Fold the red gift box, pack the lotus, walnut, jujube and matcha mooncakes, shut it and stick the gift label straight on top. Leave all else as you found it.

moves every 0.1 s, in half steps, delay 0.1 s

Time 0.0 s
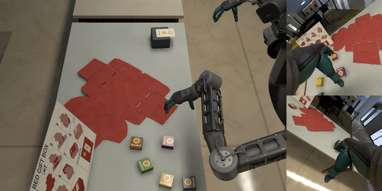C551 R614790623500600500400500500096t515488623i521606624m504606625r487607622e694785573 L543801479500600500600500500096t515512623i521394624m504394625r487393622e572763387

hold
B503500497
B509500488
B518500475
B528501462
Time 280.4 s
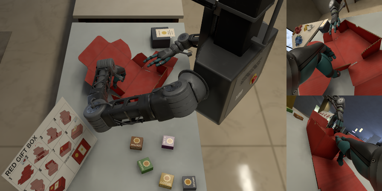C551 R523854588462589475420455461000t548607572i527643596m505527583r483644598e628780573 L469829541492600496455493411047t515484624i521422626m504423625r487422621e460759434

R500514506532500513500m500502496 L501536499
R500512508533500514500m500502496 L501534499
R497510509533500514500m500502496e515504487 L501528499
R499510510532500513500m500502496 L501518499
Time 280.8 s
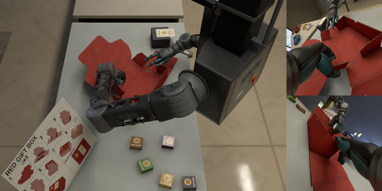C551 R522852591453588492424456452000t547606574i527643596m505530577r483644598e632780572 L469837541492600496455493411047t515484624i521422626m504423625r487422621e462762436

R499510510527500512500m500502496
Rm500502496
Rm500502497
R503518503507502501500m500503497
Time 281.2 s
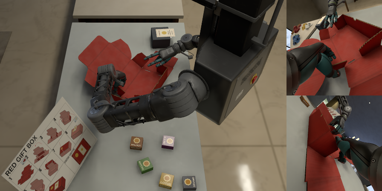C551 R521850592447585504428457446000t547606574i527643596m505533572r483644598e634780570 L469839541492600496455493411047t515484624i521422626m504423625r487422621e462763437

Rm500503497
Rm500503497
Rm500503497
Rm500503497
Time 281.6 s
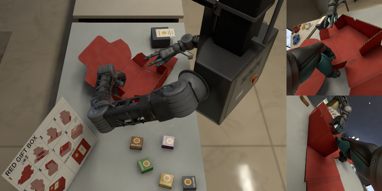C551 R521850593446584505428457446000t547606574i527643596m505536568r483644598e635780570 L469839541492600496455493411047t515484624i521422626m504423625r487422621e462763436

Rm500503497 L500502500
L499502501
hold
hold
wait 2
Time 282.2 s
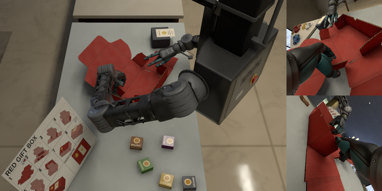C551 R521850593446584505428457446000t547606575i527643596m505540564r483644598e635780570 L469839541492600496455493411047t515484624i521422626m504423625r487422621e462763437

Lt500484500i500509500m500508501r500509501
Lt499482500i501514498m500513496r499514497
Lt500482499i501514497m500514495r499514497
Lt501484498i500514496m500513494r500513496
Li499513495m501512493r501513495
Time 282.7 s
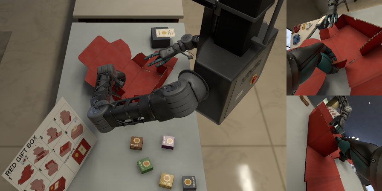C551 R521850593446584505427457446000t547605575i527643596m505540564r483644598e635780570 L469839541492600496455493411018t514468625i522435624m504435622r486435619e462763437

Lt502487497i499513494m501511494r502512494
Lt503486496i499513494m501510495r502512493
Lt503483495i499512494m500509496r502511493
Lt503480493i498512493m500509495r501511493
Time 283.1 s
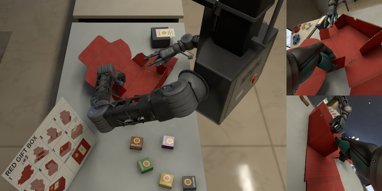C551 R521850593446584505427457446000t547605575i527643596m505540564r483644598e635780570 L469839541492600496455493411000t515460624i522446620m505446616r488447614e462763437

L501500501t503476490r501511492
Lt503474489
Lt503472488i500508495
L501498499t503470486
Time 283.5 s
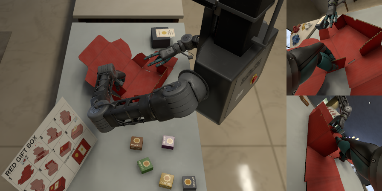C551 R521850593447584505427457446000t547605575i527643596m505540564r483644598e635780570 L469839541492600496454493411000t515462625i519450618m504450616r488450612e462763437

L506494497501498501500
L512492492503498503500
L521494487503498503500
L526500483503498503500e494496480
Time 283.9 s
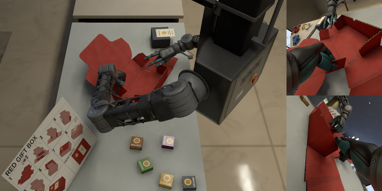C551 R521850593446584505427457446000t547605575i527643596m505540564r483644598e635780570 L470838541490599496454492412000t515462625i519450618m504450616r488451612e462762436

L532504483504498504500
R503518500 L535506483503498506500
L536510485504498504500
L533514485504498504500
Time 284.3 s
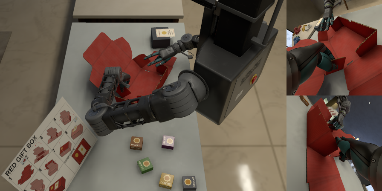C551 R521850593446584505428457446000t547605576i527643596m505540564r483644598e635781570 L476839537487599498455492411000t515462625i519449618m504450615r489453610e461762432

L531518485504500504500
L529524483503500503500
L526528483501500501500
L521530484501498501500
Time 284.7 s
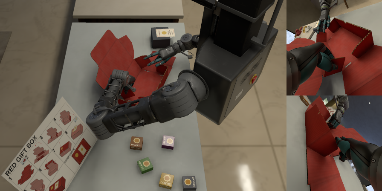C551 R521850593446584505428457446000t547605576i527643596m505540564r483644598e635781570 L481840535482598501455493411000t514462625i519448619m504451614r489454609e462764429

L512532487
L505534488499500499500
L498532490
L494530489t502492497
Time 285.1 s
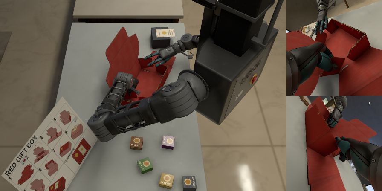C551 R521850593446584505427457446000t546605576i527643596m505540564r483644598e634781570 L485843535481598502455494411000t515461625i519447619m504450614r489456608e463766429

Lt501489496
Lt499487495
Lt496480493i501508496r501504497
L490516490t495475490r501506495
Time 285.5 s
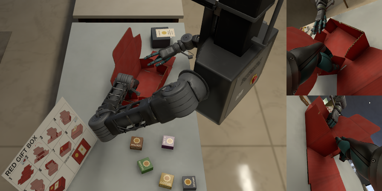C551 R521850593447584505427457446000t546605576i527643596m505540564r483644598e635781570 L485845534482598502455494411000t518464625i519450617m505453613r489458607e464767429

L490516490499498501500t493473489
R501516499511502502500 L491518489502498507500
R501514501516506507500 L494520486505498513500t498492498
R501512501520508508500 L495520485506500517500t496487496
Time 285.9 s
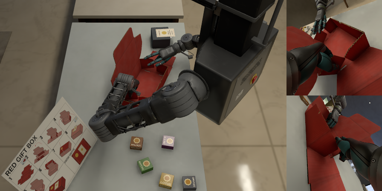C551 R521850594446584506427458446000t546605576i527643596m505540564r483644598e635781570 L485845535481598502455493411000t518463625i520449617m505452613r489458606e464767429

R500512503523510508500 L495520485505500518500t495481493
R499512504523510508500 L497520486505498518500t494474489
R500512503519508506500 L495518487505498515500t494468486i500506497
R501514501513506504500 L491516489503498511500t493466483
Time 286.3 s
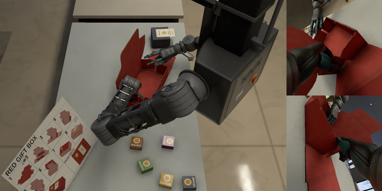C551 R521848595443580519426460446000t545606576i527643596m505540564r483644598e638782567 L487846534469595507456492411000t517464625i520451617m505453613r489458606e466770426

hold
L487512491
R499518499507500501500
hold
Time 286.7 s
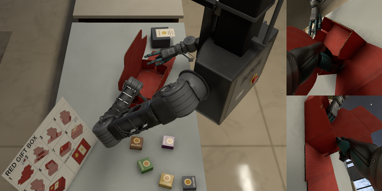C551 R521848596442579522425461446000t545606576i527643596m505540564r483644598e639782566 L487846533464593509456492410000t517462625i519449617m504452613r489457606e467771425

hold
Rm500499505
Rm501500508
Rm501501508
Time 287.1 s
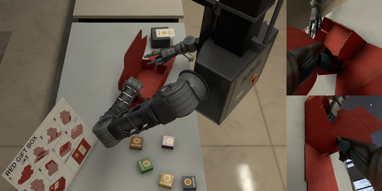C551 R521848596442578522426460446000t545606576i527643596m505539567r483644598e639782566 L487846533464593509456492410000t517462625i519449617m504452613r489457606e467771425

Rm500501508
Rm499502508
Rm499502508
Rm500503509
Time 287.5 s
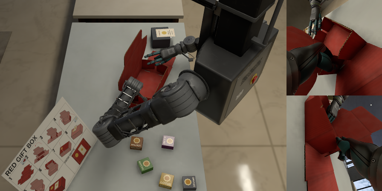C551 R521848596442578522426460446000t545606576i527643596m505541578r483644598e639782566 L487846533464593509456492410000t517462625i519449617m504452613r489457606e467771425

Rm500504508
Rm500504508
Rm500505508
Rm500506508
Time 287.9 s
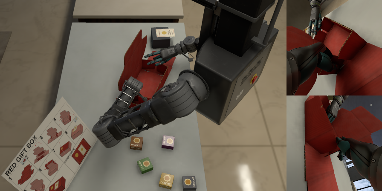C551 R521848596442578522426460446000t545606576i527643596m505545587r483644598e639782566 L487846533464593509456492410000t517462625i519449617m504452613r489457606e467771425

Rm500506508
Rm499507508
Rm500508507
Rm500508507
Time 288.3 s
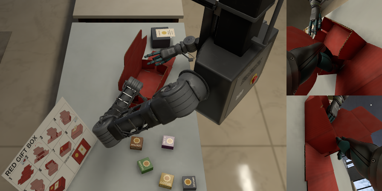C551 R521848596442578522426460446000t545606576i527643596m505554599r483644598e639782566 L487846533464593509456492410000t517462625i519449617m504452613r489457606e467771425

Rm500508506
Rm500505505
R498518496504498498500m500504505
R497520494500494497500m500502504
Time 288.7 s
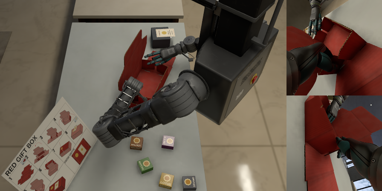C551 R521848596442578522426460446000t545606576i527643596m505563607r483644598e639782566 L487846533464593509456492410000t517462625i519449617m504452613r489457606e467771425

R497524492494490495500m499502504
R495526487488488492500m499502504
R497526486484486491500m500502504
R497528486483486489500m500503504
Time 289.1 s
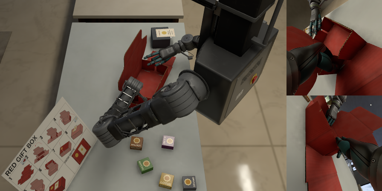C551 R520849594445583510428458444000t545606576i527643596m504566613r483644598e636781569 L487846533464593509456492410000t517462625i519449617m504452613r489457606e467771425

R498528485484486488500m500503504
R502528483484488488500m500503504e467496515
R504530481483490486500m500503503
R506530481481490485500m500503503
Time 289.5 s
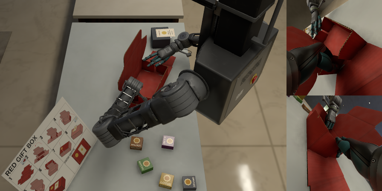C551 R520851591452587491430455444000t545605576i527643596m504570618r483644598e629781572 L487846533464593509456492410000t517462625i519449617m504452613r489457607e467771425

R506530481484490485500m500503503
R506530481487490488500m500503503
R507528484494494492500m500503503
Rm500503503
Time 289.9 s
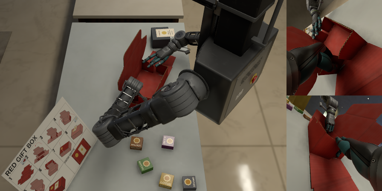C551 R521853589461589476429454446000t545606576i527643596m504574622r483644598e622780575 L487846533464593509456492410000t517462625i519449617m504452613r489457607e467771425

Rm500504503
hold
hold
hold
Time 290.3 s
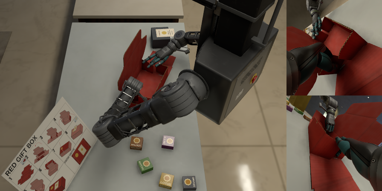C551 R521853589462589475429455446000t546606576i527643596m504577625r483644598e621780575 L487846533465593509456492410000t517462625i519449617m504452613r489457607e467771425

R507524490501500499500 Lt499497499i500504498m500502499r501504498
R508526488500500497500 Lt501500500i500501500m500501500r500501500
R507526487500500497500 Lt500502500i500498501m500498501r500498501
R508526488500498497500 L491508492t499502499i500495501m500495501r499496501
R508526488 L498488493t499514499i499485504m499490504r499487506
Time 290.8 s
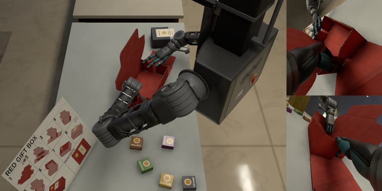C551 R521853589464589473428455448000t547605576i527643596m504578626r482645597e620780575 L485847533464593508457491410000t518465625i519449618m504452613r489456607e467771425

L503462494500500497500t498530498i500469507m499470509r498468512
Rm500500499 L505440494497496492500t498531499i501464507m499467508r499460512
L510430493492490485500t499519500i502476503m500474506r500472507e477468498
L515424490492486476500i502492500m501487503r501486502
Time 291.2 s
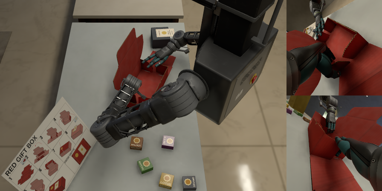C551 R521853588464589472428455448000t547605576i527643596m504578625r482646596e619780575 L486840532466594507458492410056t516491624i518418626m503424623r487425620e465769424

Rm499500500 L521420487493486472500t500501500i502500499m501494501r501495500
L528418479499492472500t500499500r500497500
L533416473508496474500m500498500r500498500
L533430462515498475500
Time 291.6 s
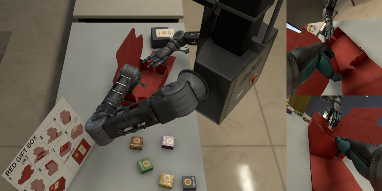C551 R521853588464589472428454448000t547605576i527643596m504577625r482646596e619780575 L489825530481598501464494407073t515498624i521410625m504411625r488411621e461762421

L527448451518498478500r500499500
L513478427514494483500
L496504401508492488500
L485522369505492491500
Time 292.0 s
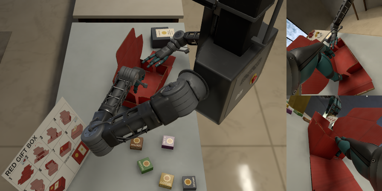C551 R521853589464589472428454448000t547605576i527643596m503577625r482646596e619780575 L496811520499599513467511406073t515497624i521410625m504409625r487409622e461757406

L480526351504490493500
L481526354503490494500
L484522376501492496500
L490514425
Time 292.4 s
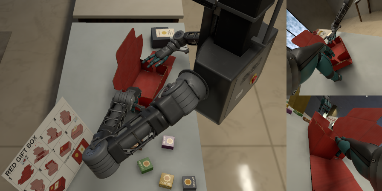C551 R521853588464589472428454448000t547605576i527643596m503577625r482646596e619780575 L492816492503599516475517405073t515497624i521410625m504409625r487409622e468741378

L498506470
hold
hold
hold
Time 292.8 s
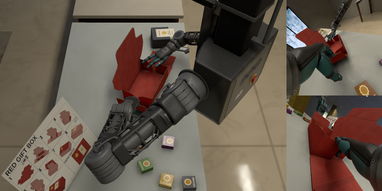C551 R521853588464589472428454448000t547605576i527643596m503577625r482646596e619780575 L490817483503599517477517404073t515497624i521410625m504409625r487409622e471734371

hold
L504502496
hold
hold
L503502494
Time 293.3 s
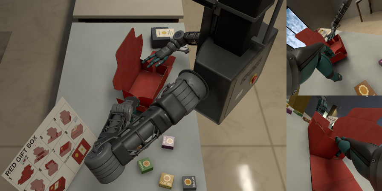C551 R521853588464589472428454448000t547605576i527643596m503577625r482646596e619780575 L490817483503599517477517404073t515497624i521410625m504409625r487409622e471734372

hold
hold
R512526490501500499500 L501534499501498496500
R514528488500500497500 L500568500503496494500
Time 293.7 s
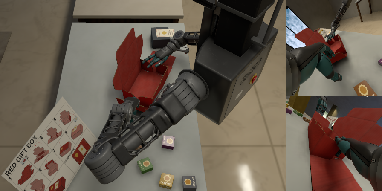C551 R521853588464589472428454448000t547605576i527643596m503577625r482646596e619780575 L490818482504599517477517404073t515497624i521410625m504409625r487409622e471734371

R515528487498500496500 L500576500501494496500
R515528487498498493500 L503560503500496497500
R514530485498498493500 L511530521500498497500
R515530487498498496500m502501501 L518498542
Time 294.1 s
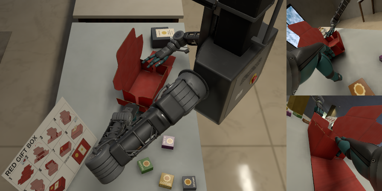C551 R521854588467589468426454450000t547605576i527643596m503577625r482648594e619780575 L491832484507598518480519404073t515497624i521410625m504409625r487409622e471742375

R515528487 L526472554501500499500
R514528488503500497500 L529460560503500500500e491532530
L531462567506500500500e490538540
Rm499500500 L532472574506498500500
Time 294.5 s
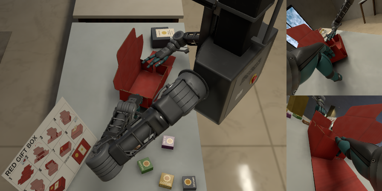C551 R521854587467588466426454451000t547605576i527643596m505578626r483648593e618780575 L495826497507598519481521404073t515497624i521410625m504409625r487409622e469750381

L535484577504498498500
L534498575504500498500
L529510568
L528522558503500500500
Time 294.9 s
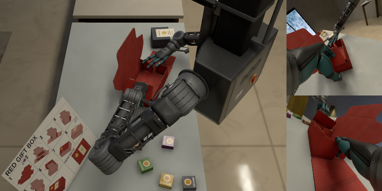C551 R521854587467588466426454451000t547605576i527643596m504578625r483648593e618780575 L501823512508597522481524405072t515497624i521411625m504409625r487409622e469762392

L524530544503500500500i500498500
L518536530
Rm501501499 L512540519
L510540512
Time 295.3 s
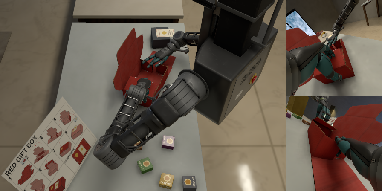C551 R521854587467588466426454451000t547605576i527643596m504578625r483648593e618780575 L506829523508597524481525405073t515497624i521409625m504410625r487409622e471771402

L507528504
hold
L503504494500500500500i500501500
hold
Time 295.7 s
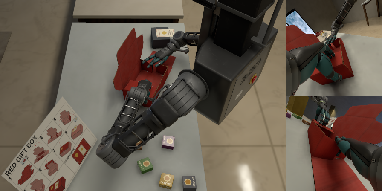C551 R521854587467588466426454451000t547605576i527643596m505578624r483648593e618780575 L506834525508597524481526405073t515497624i521409625m504409625r487409622e473774405

hold
L504516507508518500500m500500501
L505528518517534499500
L499530521509528503500
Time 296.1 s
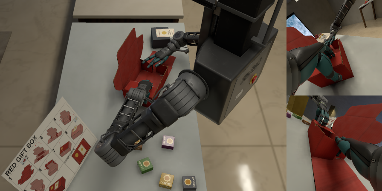C551 R521854587467588466426454451000t547605576i527643596m505578624r483648593e618780575 L507835526510595528473530408073t515497624i521410625m504409625r487409622e472773406

L501524517495512506500
L507516507489502503500
R515528490
L504504496
